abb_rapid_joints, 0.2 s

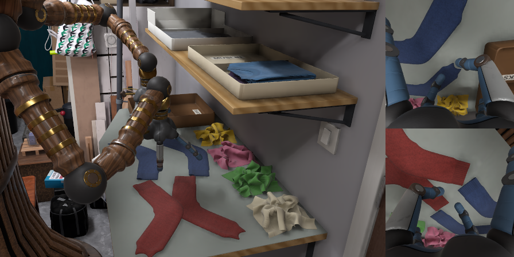R joints 52 39 -87 121 44 -115 -26, 528 -129 900, 0 0 -100, 12 99 0, 45, tips 0 -32 179, 146 0 158, 0 32 178, -146 0 158. L joints 56 86 -116 123 72 -70 24, 529 236 900, 0 0 -100, -68 73 0, 44, tips 0 33 179, 146 0 157, 0 -31 179, -146 0 158. Torso joints 402. Camera 379 -1275 1552, 21 89 -41, 98 -22 3
T_ROB_R: MoveAbsJ [51.5,38.9,-86.6,120.8,43.9,-115.4,-26.4], vmax, fine, tool0;
T_ROB_R: g_MoveTo 44.5;
T_ROB_R: Set_thumb [0.0,-32.2,178.5];
T_ROB_R: Set_index [145.6,0.0,157.6];
T_ROB_R: Set_middle [0.0,32.0,178.4];
T_ROB_R: Set_ring [-145.6,0.0,157.6];
T_ROB_L: MoveAbsJ [55.8,86.4,-115.8,122.9,72.0,-70.5,24.2], vmax, fine, tool0;
T_ROB_L: g_MoveTo 44.4;
T_ROB_L: Set_thumb [0.0,32.5,178.6];
T_ROB_L: Set_index [146.5,0.0,157.1];
T_ROB_L: Set_middle [0.0,-31.5,178.6];
T_ROB_L: Set_ring [-145.6,0.0,157.7];
Set_torso [401.9];

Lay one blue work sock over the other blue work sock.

T_ROB_R: MoveAbsJ [49.3,42.1,-87.7,117.5,46.0,-111.4,-24.3], vmax, fine, tool0;
T_ROB_R: g_MoveTo 44.8;
T_ROB_R: Set_thumb [0.0,-32.1,177.9];
T_ROB_R: Set_index [145.8,0.0,157.4];
T_ROB_R: Set_middle [0.0,32.3,178.4];
T_ROB_R: Set_ring [-145.8,0.0,157.4];
T_ROB_L: MoveAbsJ [55.2,85.8,-116.1,121.3,71.9,-70.1,23.4], vmax, fine, tool0;
T_ROB_L: g_MoveTo 44.3;
T_ROB_L: Set_thumb [0.0,32.2,178.2];
T_ROB_L: Set_index [146.9,0.0,157.3];
T_ROB_L: Set_middle [0.0,-31.8,178.7];
T_ROB_L: Set_ring [-145.7,0.0,158.4];
